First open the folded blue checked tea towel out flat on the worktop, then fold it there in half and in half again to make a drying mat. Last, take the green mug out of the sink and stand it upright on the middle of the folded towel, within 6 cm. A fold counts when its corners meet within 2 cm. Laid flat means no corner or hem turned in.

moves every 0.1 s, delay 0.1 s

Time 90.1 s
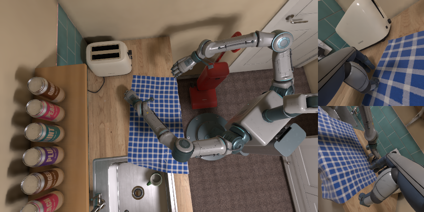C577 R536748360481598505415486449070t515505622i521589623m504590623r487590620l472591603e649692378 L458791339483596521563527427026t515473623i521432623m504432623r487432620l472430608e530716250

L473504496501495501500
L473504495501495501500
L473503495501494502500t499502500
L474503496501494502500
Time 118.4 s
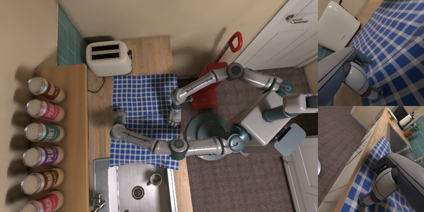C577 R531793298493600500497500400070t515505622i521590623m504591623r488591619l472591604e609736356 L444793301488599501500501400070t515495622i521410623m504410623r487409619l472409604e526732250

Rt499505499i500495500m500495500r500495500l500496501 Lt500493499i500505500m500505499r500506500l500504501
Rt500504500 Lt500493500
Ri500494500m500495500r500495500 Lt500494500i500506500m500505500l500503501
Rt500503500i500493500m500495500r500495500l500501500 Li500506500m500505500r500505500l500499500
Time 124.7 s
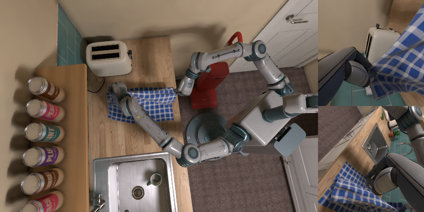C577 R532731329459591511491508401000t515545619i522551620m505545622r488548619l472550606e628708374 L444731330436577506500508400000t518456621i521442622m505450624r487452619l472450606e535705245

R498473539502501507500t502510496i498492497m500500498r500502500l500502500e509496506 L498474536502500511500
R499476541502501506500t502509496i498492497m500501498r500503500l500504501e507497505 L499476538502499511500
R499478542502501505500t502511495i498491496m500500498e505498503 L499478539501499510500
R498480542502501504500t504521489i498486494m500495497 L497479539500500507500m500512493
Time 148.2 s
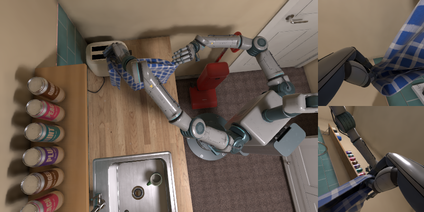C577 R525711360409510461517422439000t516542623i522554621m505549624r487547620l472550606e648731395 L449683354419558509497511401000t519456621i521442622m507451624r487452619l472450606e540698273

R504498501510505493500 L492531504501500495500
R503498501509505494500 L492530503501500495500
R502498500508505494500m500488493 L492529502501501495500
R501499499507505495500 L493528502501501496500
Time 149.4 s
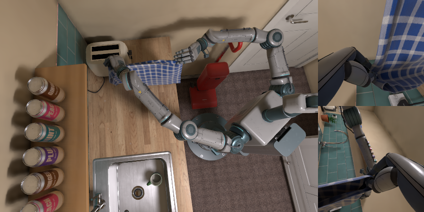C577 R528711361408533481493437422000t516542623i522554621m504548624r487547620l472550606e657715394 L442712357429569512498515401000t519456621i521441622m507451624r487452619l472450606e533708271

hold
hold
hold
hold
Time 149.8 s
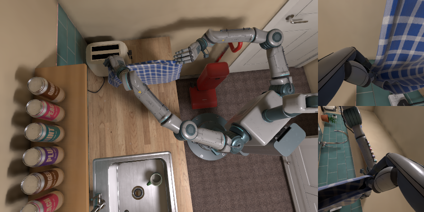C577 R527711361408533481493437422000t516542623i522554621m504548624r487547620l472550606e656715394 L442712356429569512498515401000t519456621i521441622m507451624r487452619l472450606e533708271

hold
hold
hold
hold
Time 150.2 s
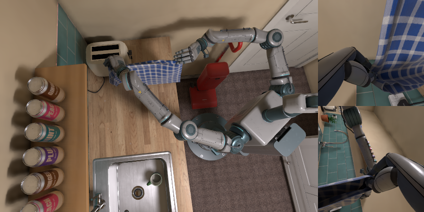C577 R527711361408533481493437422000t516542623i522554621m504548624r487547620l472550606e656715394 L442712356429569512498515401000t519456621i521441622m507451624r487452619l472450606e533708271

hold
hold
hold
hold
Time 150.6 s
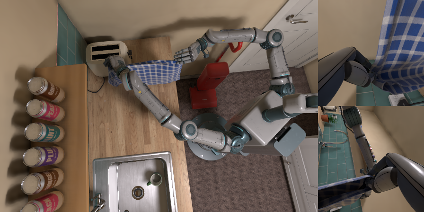C577 R527711361408533481493437422000t516542623i522554621m504548624r487547620l472550606e656715394 L442712356429569512498515401000t519456621i521441622m507451624r487452619l472450606e533708271

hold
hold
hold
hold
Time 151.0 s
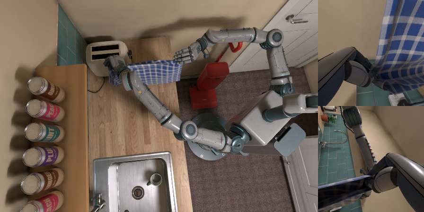C577 R527711361408533481493437422000t516542623i522554621m504548624r487547620l472550606e656715394 L442712356429569512498515401000t519456621i521441622m507451624r487452619l472450606e533708271

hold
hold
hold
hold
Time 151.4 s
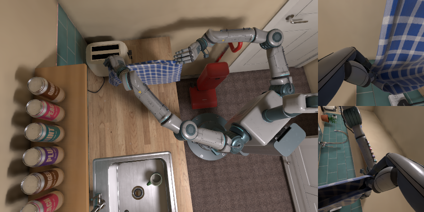C577 R527711361408533481493437422000t516542623i522554621m504548624r487547620l472550606e656715394 L442712356429569512498515401000t519456621i521441622m507451624r487452619l472450606e533708271

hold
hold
R501502500507498501500 L499502500501500499500
R500504500513496502500 L499504500501501497500
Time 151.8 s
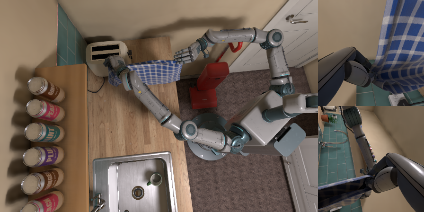C577 R527711361408533481493437422000t516542623i522554621m504548624r487547620l472550606e656715394 L442712356429569512498515401000t519456621i521441622m507451624r487452619l472450606e533708271

R500505501515496503500 L499505499501501497500
R500505501516495503500 L498504499501500498500
R500505501516495503500 L499505500501500497500
R500505501516495503500 L499505500501501497500
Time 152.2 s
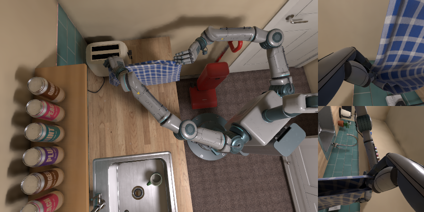C577 R527713362408534482501455411000t515542623i522554621m504549624r487547620l472550606e654712392 L442714356432572513498516401000t519456621i521441622m507451624r487452619l472450606e533709272

R500505501516495503500 L499505499501501497500
R500505501516496503500 L499504499501500497500
R500505501515496503500 L499504499501500497500
R500505501515495503500 L499505500
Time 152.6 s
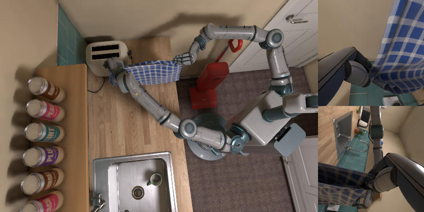C577 R527716362407533484509478403000t515542623i522554621m504549624r487547620l472550606e652709390 L442716356435575515498518402000t519456621i521441622m507451624r487452619l472450606e533710274

R500505501516495503500e496490493 L499505500500500498500
R500505501516496503500 L498505499501500497500
R500506500516495503500 L499505499501501497500
R500507501514495502500 L499506499501501497500
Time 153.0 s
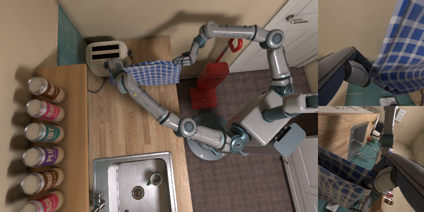C577 R527718362407533485517502401000t515542623i522554621m504549624r487547620l472550606e650705388 L441718356438577516498519402000t519456621i521441622m507451624r487452619l472450606e533711276

R500505501508498501500 L499504500
R500502501503500501500 L499502500
hold
hold
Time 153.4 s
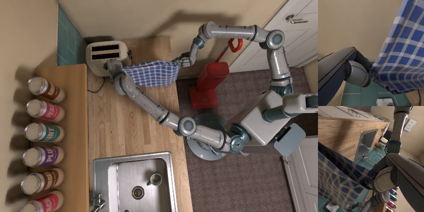C577 R527720363407533485521516404000t515542623i522554621m504549624r487547620l472550606e649704387 L441720356440578517498520402000t519455621i521441622m507451624r487452619l472450606e533712277

hold
hold
hold
hold
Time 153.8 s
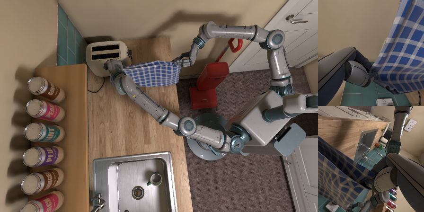C577 R527720363406532485521516404000t515542623i522554621m504549624r487547620l472550606e649704387 L441720356440578517498520402000t519455621i521441622m507451624r487452619l472450606e533712277

hold
hold
hold
hold
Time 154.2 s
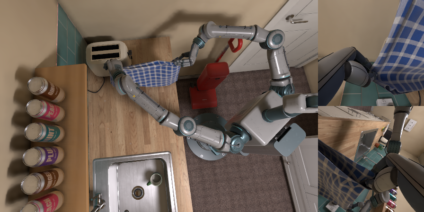C577 R527720363407532485521516403000t515542623i522554621m504549624r487547620l472550606e649704387 L441720356440578517498520402000t519455621i521441622m507451624r487452619l472450606e533712277

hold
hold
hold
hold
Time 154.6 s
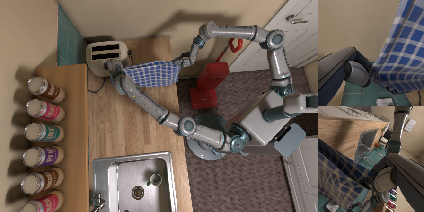C577 R527720363407532485521516403000t515542623i522554621m504549624r487547620l472550606e649704387 L441720356440578517498520402000t519455621i521441622m507451624r487452619l472450606e533712277

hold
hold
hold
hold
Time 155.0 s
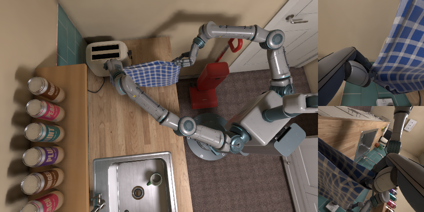C577 R527720363407532485521516403000t515542623i522554621m504549624r487547620l472550606e649704387 L441720356440578517498520402000t519455621i521441622m507451624r487452619l472450606e533712277

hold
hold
R502512488503499500500 L501511487501500498500
R503523475506498501500 L502523473502500495500
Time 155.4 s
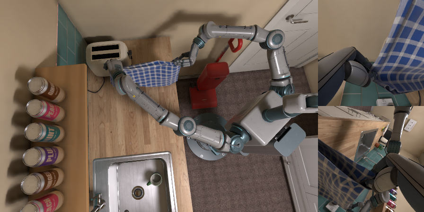C577 R527720363407532485521516403000t515542623i522554621m504549624r487547620l472550606e649704387 L441720356440578517498520402000t519455621i521441622m507451624r487452619l472450606e533712277

R503523464510497502500 L502524461503501493500
R504517459512496502500 L502518459503501492500e495514458
R505516460512495501500 L503516458503501491500
R505515462510496500500 L504516459504501491500
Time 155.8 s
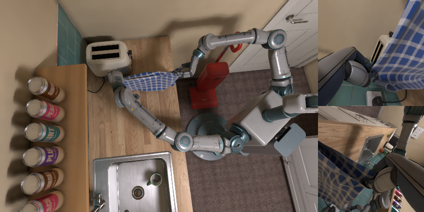C577 R528729349406532485524529407000t515542623i522554621m504549624r487547620l472550606e650701386 L442729342448583520499523403000t519455621i521441622m507451624r487452619l472450606e529716257

R504516462508496498500 L504517459504501491500
R504516461505496496500 L503517459503501492500
R504518461502496494500 L503519460503501492500
R504520462499497493500 L503520461503501492500
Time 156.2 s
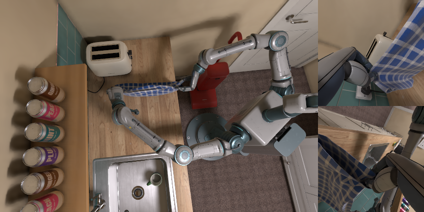C577 R530736332408536484531539413000t515542623i522554621m504549624r487547620l472550606e647696380 L444736325458587525501528404000t519455621i521441622m507451624r487452619l472450606e529722242

R503521464498498494500 L503521462503501492500
R503522465498499494500 L503523463502501492500
R503523465499499494500e484498485 L503525463502501492500
R503524465499498494500e484499485 L503525465503501493500
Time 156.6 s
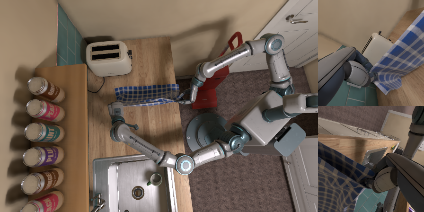C577 R531745316413545480537534414000t515542623i522554621m504549624r487547620l472550606e640696375 L445746308469590529503532405000t519455621i521441622m507451624r487452619l472450606e532728232

R504526466499498495500 L503527465503500493500
R503527468499499495500 L503528467502500493500
R503529469499499495500 L502529468502501493500
R503529470499499495500 L502530469502501494500
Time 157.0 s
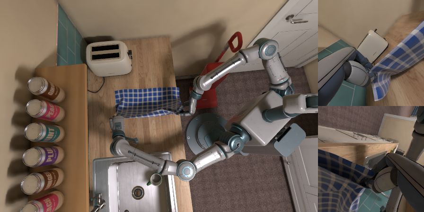C577 R533757301417551477542530414000t515542623i522554621m504549624r487547620l472550606e632696369 L447757293478592533506535407000t519455621i521441622m507451624r487452619l472450606e534733225

R503530471499499496500 L502531470502500495500
R503531472499499496500 L503531471502500496500
R503532473499499496500 L503532472
R503533474500499496500 L503534473500500498500
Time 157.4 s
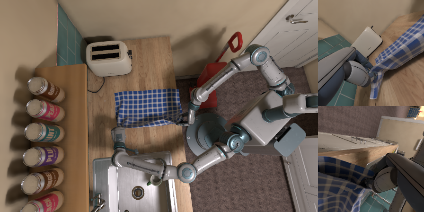C577 R534770288421557476545525414000t515542623i522554621m504549624r487547620l472550606e624701363 L448771280486592536508538408000t519455621i521441622m507451624r487452619l472450606e536736221

R502533475500500496500 L502534474
R502532477500500496500 L502532476
R502520486 L502519485
L501506495
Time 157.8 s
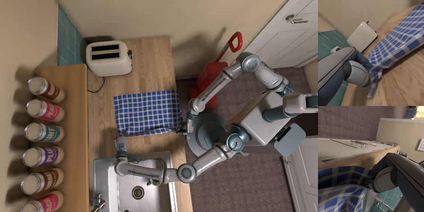C577 R535785276425561475547522415000t515542623i522554621m504549624r487547620l472550606e616709356 L449786268487592537509538408000t519455621i521441622m507451624r487452619l472450606e537739220

hold
hold
hold
hold
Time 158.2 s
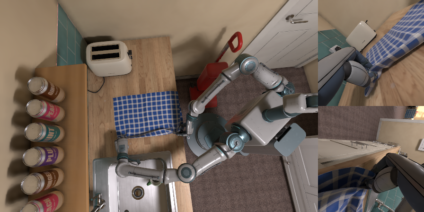C577 R535787275425562475547522415000t515542623i522554621m504549624r487547620l472550606e615709356 L449787267487592536509538408000t519455621i521441622m507451624r487452619l472450606e537739220

R500500499
R500500499 L500500501
hold
hold
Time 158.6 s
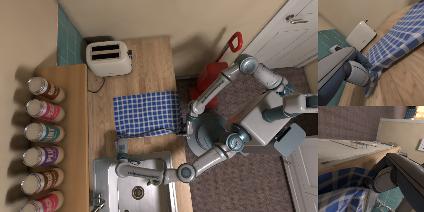C577 R535787275425562475547522415000t515542623i522554621m504549624r487547620l472550606e615709356 L449787267487592537509538408000t519455621i521441622m507451624r487452619l472450606e537739220

hold
hold
hold
Re500507506
Re499513511
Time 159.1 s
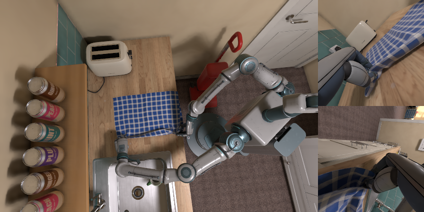C577 R535787275425562475547522415000t515542623i522554621m504549624r487547620l472550606e615710356 L449787267487592536509538408000t519455621i521441622m507451624r487452619l472450606e537739220

Re499514511
Re499515510
Re500516511
Re500516510
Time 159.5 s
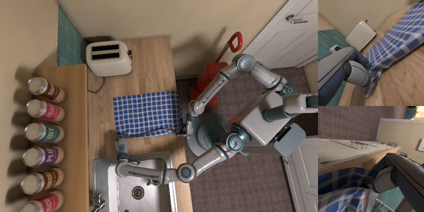C577 R535787275425562475547522415000t515542623i522554621m504549624r487547620l472550606e615716360 L449787267487592536509538408000t519455621i521441622m507451624r487452619l472450606e537739220

Re500518510
Rt505535480e500522510 L500501500
R500501498t504528484i498486494m501494496r500504500l499503501 L500501499t500477487i499512496m498508495r500497501l500497501
R501502496t502507495i499500500m500506500r500510501l498511502e499508501 L500501498t497497496i500501499m498495498r499487501l499490502
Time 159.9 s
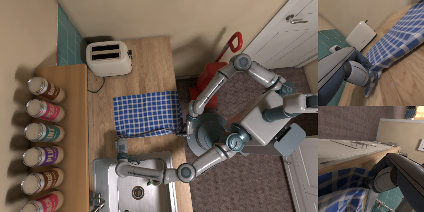C577 R535787275425562475547522415000t515542623i522554621m504549624r487547620l472550606e614724365 L449787267487592536509538408000t519455621i521441622m507451624r487452619l472450606e537739220

R503502494t500487499i500512502m500519500r500519500l499516502e499505500 L500501496t496517501i500489501m499482500r500482501l499482502
R503502494t500481500i499516502m500520500r500518500l501518501e499500498 L500502496t496523502i500488501m500478500r500480499l500483501
R502502493t500478500i499516501m500517499l502513500e499496496 L500502497t496525502i500488500m500481499r501487499l501488500
R502502493t500488500r500508499l502508500 L500502497t499512501i500495500m499491499l501492499
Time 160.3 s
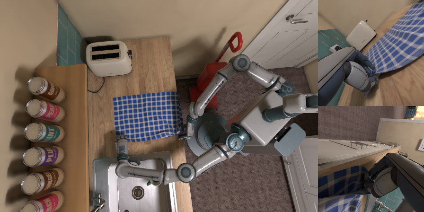C577 R536787272425562475547522415021t515531622i521567623m504567624r487566620l471568608e614726364 L449788266487592537509538408024t516470622i521431623m505433624r487433620l471432608e537739220

R503502491t500496500i500502499m500503499 L501501494r500496500l501495500
R505502489l500502500 L502500489t500499500
R506503487t500501500m500499500 L502500485t500499500
R507503486t500501500 L502500485
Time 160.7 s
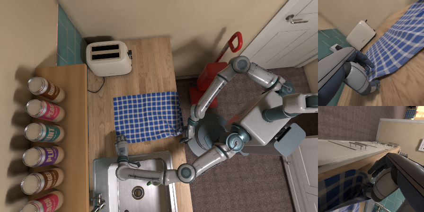C577 R537788268425562475547522415034t515523622i521571623m504572623r487572619l473573608e613724362 L449788262487592536509538408035t515477622i521428623m504427623r487428620l472426608e537739219

R516501492499501499500 L503492489498501500500
R529498502499503497500 L506482493496501499500
R532494509498507494500 L511477499494500498500
R529490512498512490500 L516477502494500497500
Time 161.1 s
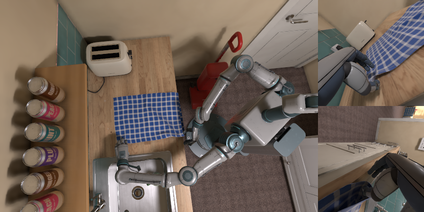C577 R546788266427564476545519413032t515524622i521571623m504571623r487572619l472573608e614718361 L451784258489594533508534406035t515477622i521428623m504427623r487427620l472426608e539739217

R521488515498514488500 L518482505494500497500
R514487517497514487500 L520486507494500497500
R507486520497514487500 L523488510494501498500
R503484523497514487500 L526490512494501498500
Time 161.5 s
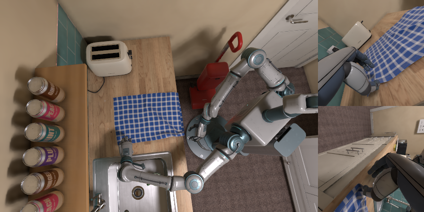C577 R555784274435575488528509404032t515524622i521571623m504571623r487572619l472573608e621703361 L460776259492597523510524403035t515477622i521428623m504427623r487427620l472426608e545740210

R499483523497514488500 L527493513494500498500e513502487
R494483524497514488500 L527496513494500497500e514499488
R489484525497514487500 L526499513495501497500
R487486525497514487500 L523502513495501497500
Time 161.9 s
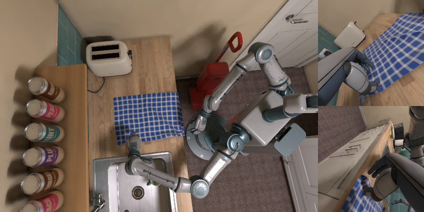C577 R555777283447585496511502401032t515524622i521571623m504571623r487572619l472573608e628697365 L470773264494599515510516402035t515477622i521428623m504427623r487427620l472426608e551742204

R484487525498514488500 L520503512494500497500
R482489524498514488500 L518505510494500497500
R481491523497514488500 L514507508494501498500
R480494522497514488500 L509508506494501498500
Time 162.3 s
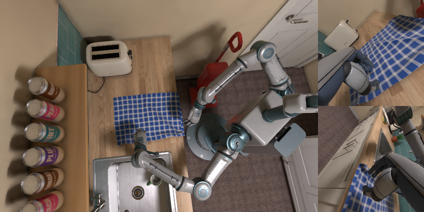C577 R548772296466594502486497401032t515524622i521571623m504571623r487572619l472573608e630696366 L481775269498600505510505401035t515477622i521428623m504427623r487427620l472426608e554742201

R485497515498509492500 L504506503496500498500
R494499506500504497500 L501503501
hold
hold
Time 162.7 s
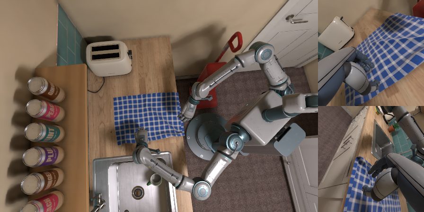C577 R544771301476597503475497403032t515524622i521571623m504571623r487572619l472573608e629697365 L482777270500600500509500400035t515477622i521428623m504427623r487427620l472426608e554741201

hold
hold
hold
R500501500
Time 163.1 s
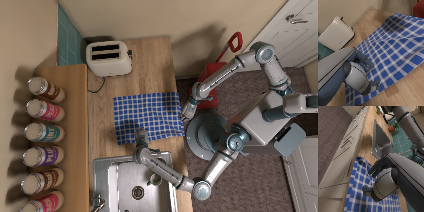C577 R544771301476597503475497403032t515524622i521571623m504571623r487572619l472573608e629696365 L482777270500600500509500400035t515477622i521428623m504427623r487427620l472426608e554741201

hold
hold
R493500516500502504500t500497500i500503500m500504500r500503500l500504500 L502499503500493500500t500502500i500497500m500498500r500497500l500497500
R487500532500504508500t500485500i500515500m500516500r500514500l501511498 L504499505500486500500t500514500i500486500m500486500r500487500l500486497
R486501539500505510500t500481500i500518500m500517500r500518500l500516496 L506498506500484500500t500518500i500483500m500483500r500483500l501487497
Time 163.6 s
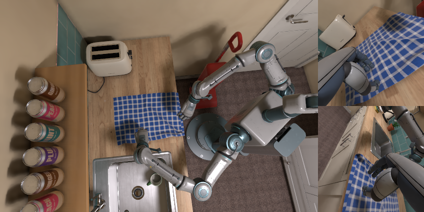C577 R541771305472596504473496404035t515523622i521573623m504573623r487573619l472575608e629697366 L483777270500600500517500401037t515478622i521426623m504426623r487426620l472424608e555741201

R486502539500506510500t500485500i500514500m500515500 L506497506500484500500
R485503538501506510500i500507500m500507500l499508498 L505498505500483500500l500494498
R485504537501506510500 L505499505500483500500
R485505537501506510500 L505499505500483500500
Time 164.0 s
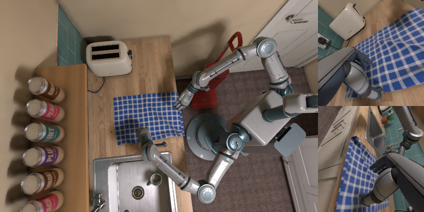C577 R535772322458591508466492406069t515506622i521590623m504590623r487590619l472590604e634700374 L485776273500600500541500409069t515495622i521410623m504411623r487410620l473411604e559742198

R486506538501506510500 L505498506500483500500
R486507537500505510500 L505498506500484500500
R485508538500505510500 L505498506500483500500
R485509537501506510500 L505499505500483500500
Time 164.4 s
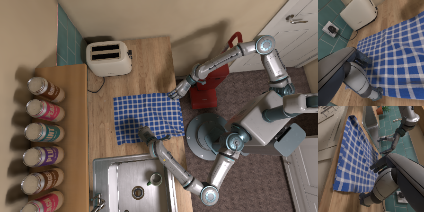C577 R528774339446583512460487410070t515505622i521590623m504590623r487590619l472590604e638706381 L488775275500600500562500422070t515495622i521410623m504410623r487410620l472409604e562741196

R485510538501506510500 L505499505500484500500
R484510539501505508500 L506498506500487500500
R484511538500503506500 L506498506500490500500
R490508524 L503499504500495500500
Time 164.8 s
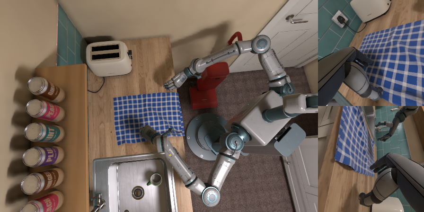C577 R521778356437576517455482413070t515505622i521590623m504590623r487590619l472590604e640717388 L490775278500600500578500438070t515495622i521410623m504410623r487410620l472409604e563739195

R497503508500501501500
L500500499500500500500
hold
hold
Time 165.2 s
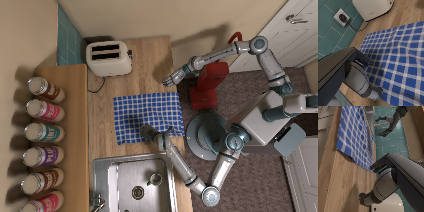C577 R520780360436575518454481413070t515505622i521590623m504590623r487590619l472590604e640723390 L491775278500600500580500440070t515495622i521410623m504410623r487410620l472409604e563739195

R500501501
L500500501
hold
hold
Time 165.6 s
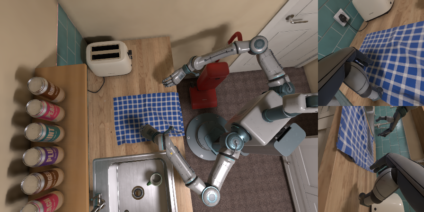C577 R520780360436575518454481413070t515505622i521590623m504590623r487590619l472590604e640723390 L491775278500600500580500440070t515495622i521410623m504410623r487410620l472409604e563739195

R495497490495504497500
R489494480490508495500 L500500501
R485493473488510494500
R483495471488510493500
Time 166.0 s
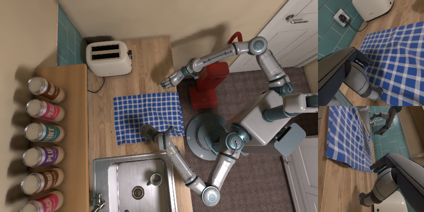C577 R517778355441579515446476419070t515505622i521590623m504590623r487590619l472590604e637719387 L491774279500600500580500440070t515495622i521410623m504410623r487410620l472409604e563739195

R482496470488510494500
R482497470488510494500
R481498469488510494500
R480500469488510494500
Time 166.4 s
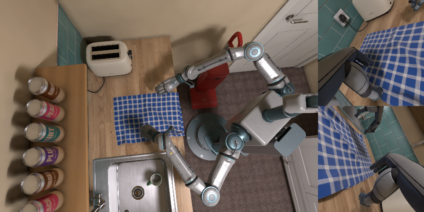C577 R509777341451587508432468434070t515505622i521590623m504590623r487590619l472590604e627713376 L491774279500600500580500440070t515495622i521410623m504410623r487410620l472409604e563739195

R481503471488509494500
R481504473488509494500
R483507476488510494500
R485509478488510494500
